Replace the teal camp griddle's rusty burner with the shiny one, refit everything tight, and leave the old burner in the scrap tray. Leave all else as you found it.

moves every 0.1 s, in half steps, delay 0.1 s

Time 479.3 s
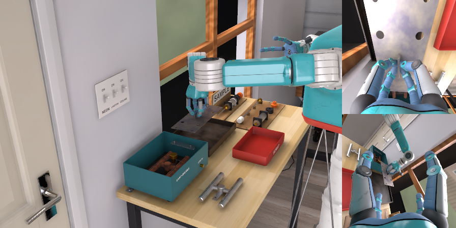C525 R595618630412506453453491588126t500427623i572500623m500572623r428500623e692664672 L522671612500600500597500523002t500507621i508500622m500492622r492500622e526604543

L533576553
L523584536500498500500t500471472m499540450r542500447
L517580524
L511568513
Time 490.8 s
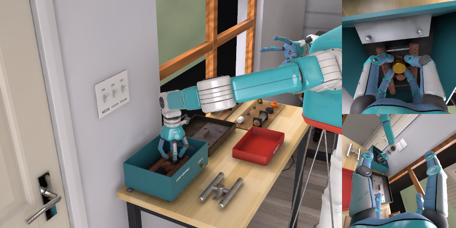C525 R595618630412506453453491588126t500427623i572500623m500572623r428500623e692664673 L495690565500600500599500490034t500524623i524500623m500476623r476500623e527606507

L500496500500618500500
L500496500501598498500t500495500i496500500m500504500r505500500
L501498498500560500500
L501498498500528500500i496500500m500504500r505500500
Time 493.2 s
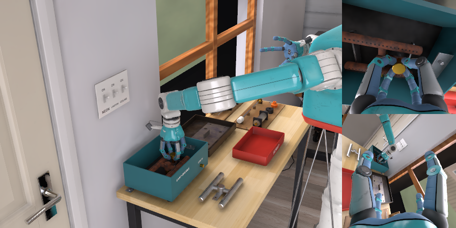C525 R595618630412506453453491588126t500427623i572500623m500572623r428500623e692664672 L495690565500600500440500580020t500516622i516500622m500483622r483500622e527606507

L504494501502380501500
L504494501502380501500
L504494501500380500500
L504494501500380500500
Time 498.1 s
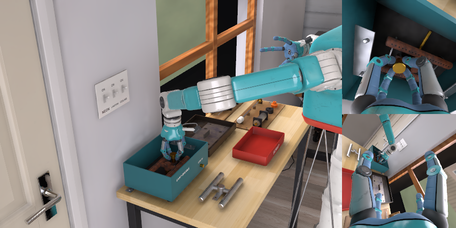C525 R595618630412506453453491588126t500427623i572500623m500572623r428500623e692664673 L495689565500600500559500419026t500519624i518500623m500480624r479500624e527606506

L500498500500426500500t500473482i464500472m500539470r540500471
L500498500500392500500t500473481i464500471m500538469r538500470
L500496500500382500500m500537471
L500496500500380500500i466500473
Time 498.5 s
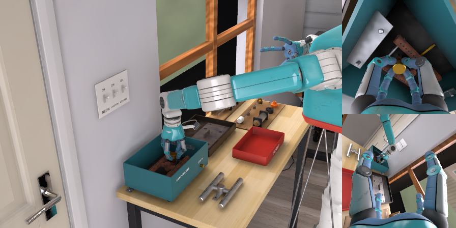C525 R595618630412506453453491588126t500427623i572500623m500572623r428500623e692664672 L495689565500600500593500464021t500516622i516500622m500482622r481500623e527606507

L501496498500380500500t500475483
L501496498500380500500m500538470
L501496498500380500500
L502496497500380500500t500472479i463500467m500541464r541500465
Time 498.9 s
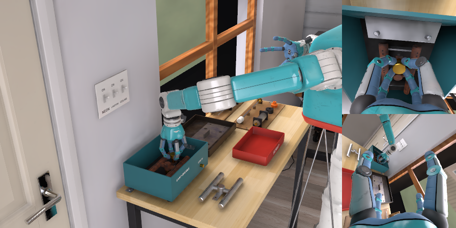C525 R595618630412506453453491588126t500427623i572500623m500572623r428500623e692664672 L495689565500600500586500551021t500516622i516500622m500482622r481500623e527606507

L502496497500380500500t500470475i460500461m500543458r543500459
L504496498500380500500t500467472i458500456m500545453r545500454e500494497
L504494498500380500500r545500453
L504494498500380500500t500468473
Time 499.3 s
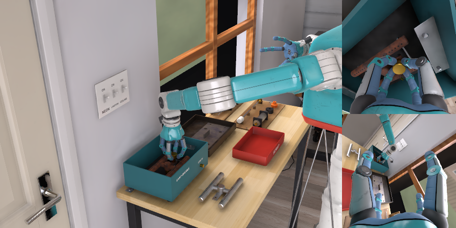C525 R595618630412506453453491588126t500427623i572500623m500572623r428500623e691665673 L495689565500600500514500599020t500516621i516500621m500482622r482500622e527606507

L506494499500380500500
L506494499500380500500
L506494499500380500500
L507494500500382500500
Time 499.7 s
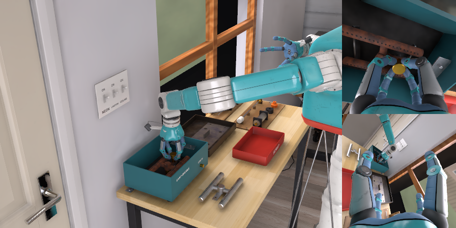C525 R595618630412506453453491588126t500427623i572500623m500572623r428500623e691664673 L494689565501600500431500572020t500516621i516500621m500482622r482500622e527606507

L506494502500382500500
L506494502500380500500
L506494502499380502500
L505494503499380502500
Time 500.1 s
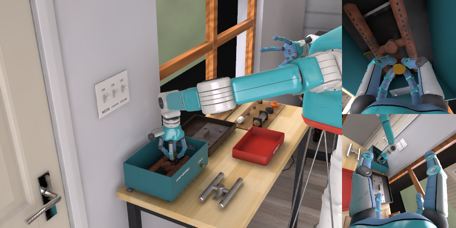C525 R595618630412506453453491588126t500427623i572500623m500572623r428500623e691664673 L495689565500600500400500491020t500516621i515500621m500482622r482500622e527607506

L505494503500380500500e499496504
L505494503502382501500
L502494504502382501500
L502494504500380500500t500481488i473499482m500530481r529499481
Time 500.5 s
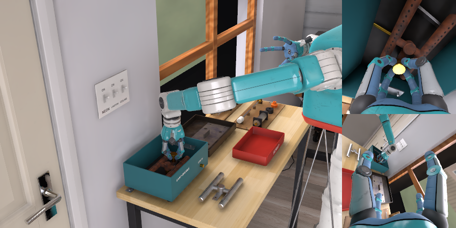C525 R595618630412506453453491588126t500427623i572500623m500572623r428500623e692664672 L495689564500600500444500417020t500516621i515500621m500482622r482500622e527606506

L502494504500380500500t500501500i499500500m500501500r501500500
L500494503500408500500t500501500i501500500m500499500r499500500
L500496503500454500500t500502500i502500500m500498500r498500500
Lt500502499i502500499m500497499r497500499
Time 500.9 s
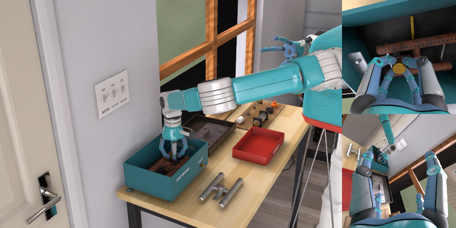C525 R595618630412506453453491588126t500427623i572500623m500572623r428500623e692664672 L495689565500600500515500401025t500519622i518500623m500480623r479500623e527607506

hold
Lt500501499i501500499m500498500
L501496498500526500500i501500500r499500500
L501496498500574500500
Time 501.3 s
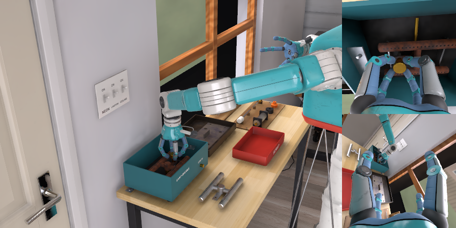C525 R595618630412506453453491588126t500427623i572500623m500572623r428500623e692664672 L495689565500600500515500401030t500521621i519500622m500478622r477500622e527607506

L501498498500606500500
L501498498500616500500
L501498498500618500500
L500496500500618500500e499492502
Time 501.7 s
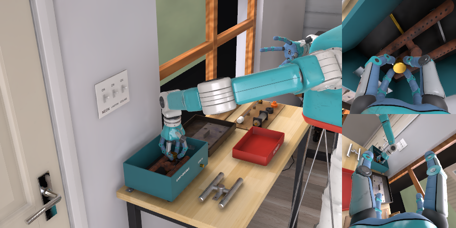C525 R595618630412506453453491588126t500427623i572500623m500572623r428500623e692664672 L495689565500600500441500419030t500521621i520500622m500477623r477500622e527607506

L500496500500618500500
L500498500500618500500
L501498498500618500500
L501498498500618500500
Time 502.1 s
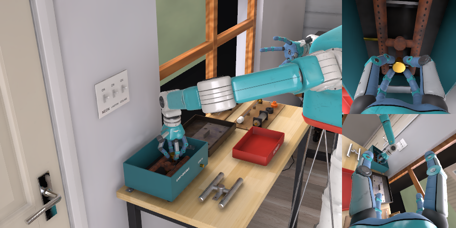C525 R595618630412506453453491588126t500427623i572500623m500572623r428500623e692664673 L495689565500600500400500494030t500521621i521500622m500477623r477500622e527606507

L501496498500618500500t500499500i499500500
L503498500501618498500
L503498500501618498500
L500498500502618501500
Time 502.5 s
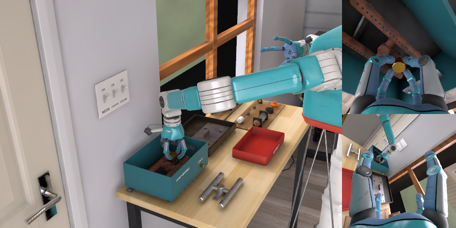C525 R595618630412506453453491588126t500427623i572500623m500572623r428500623e692664673 L495689565501600500432501573030t500521621i521500622m500477623r477500622e527606506

L500496500502618501500e499494502
L501496498500618500500
L501496498500618500500
L503498500500618500500
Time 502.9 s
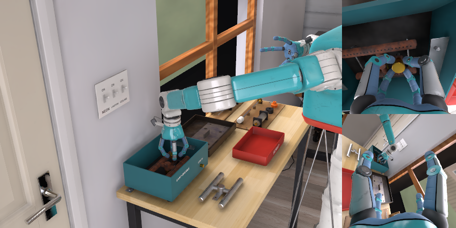C525 R595618630412506453453491588126t500427623i572500623m500572623r428500623e692664673 L495689565500600500514500599029t500520621i521500622m500477623r477500622e527606507

L503498500500618500500
L500498500500618500500
L500498500500618500500
L501498498500618500500i501500500
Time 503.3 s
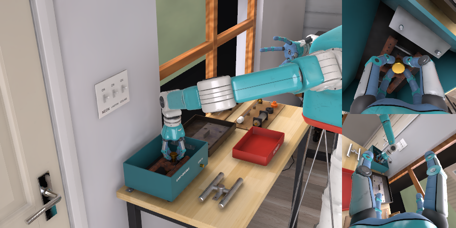C525 R595618630412506453453491588126t500427623i572500623m500572623r428500623e692664673 L495689565500600500585500552029t500520621i520500622m500477623r477500622e527606507

L501496498500618500500t500502501i503500500m500499500
L501496498500618500500t500503502i503500501r499500501e499494502
L501498498500618500500i503500501
L500498500500618500500t500502501
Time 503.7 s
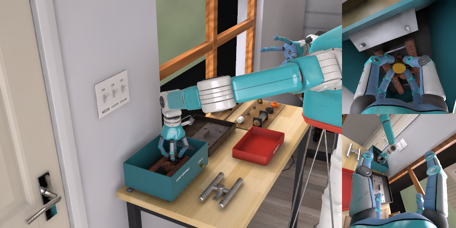C525 R595618630412506453453491588126t500427623i572500623m500572623r428500623e692664673 L495689565500600500594500467032t500522623i522500623m500477623r476500623e527605507

L501498498500596500500t500496500i496500500m500504500r505500500
L503498500500558500500t500495500
L503496500500528500500t500495500i495500500r505500500
Lt500495500i495500500m500504500r505500500
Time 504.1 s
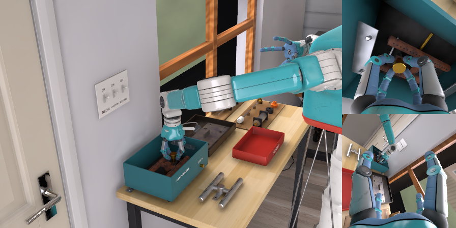C525 R595618630412506453453491588126t500427623i572500623m500572623r428500623e692664673 L495689565499600500560500420027t500520623i520500623m500479623r479500623e527605507

L500498500t500501500i496500500m500504500r501500500
L500498500m500499500r500500499
Lt500484491i479500488m500520489r523500487
L501498498500474500500t500473483i467500475m500533476r536500474
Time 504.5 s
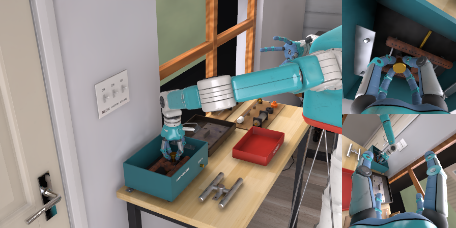C525 R595618630412506453453491588126t500427623i572500623m500572623r428500623e692664673 L495689565500600500558500419024t500519623i517500623m500481623r480500623e527605507

L501498498500426500500t500471481i463500470m500536472r539500470
L500496500500392500500i464500471
L501494498500382500500t500473482
L501494498500380500500r537500471e499496502
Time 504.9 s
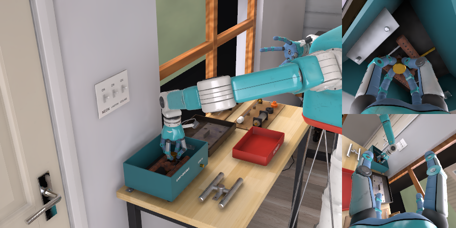C525 R595618630412506453453491588126t500427623i572500623m500572623r428500623e692664673 L495689565500600500597500475021t500517622i516500622m500482622r482500622e527606507

L501496498500380500500
L501494498500380500500t500470478i461500465m500538467r540500465
L503494500500380500500t500473482i465500471m500535473r537500471
L504496498500380500500t500472480i463500468m500537470r539500468
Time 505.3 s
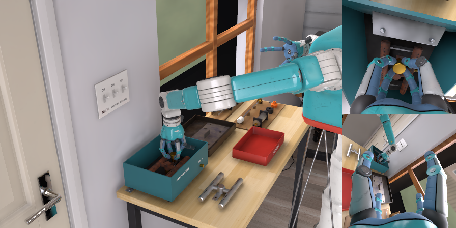C525 R595618630412506453453491588126t500427623i572500623m500572623r428500623e692664673 L495689565500600500580500560021t500517622i516500622m500483622r482500622e527606507

L504494498500380500500t500469477i460500463m500540465r542500463
L504494498500380500500t500467473i458500457m500542459r544500457
L506494499500380500500t500465471i457500454m500543456r545500454
L504494501499380502500e500494500
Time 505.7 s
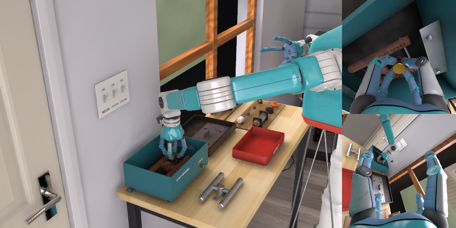C525 R595618630412506453453491588126t500427623i572500623m500572623r428500623e692664673 L495689565500600500503500600020t500516622i516500622m500483622r482500622e527606506

L504494501500380500500
L504494501500380500500
L504494501500382500500
L504494501500382500500
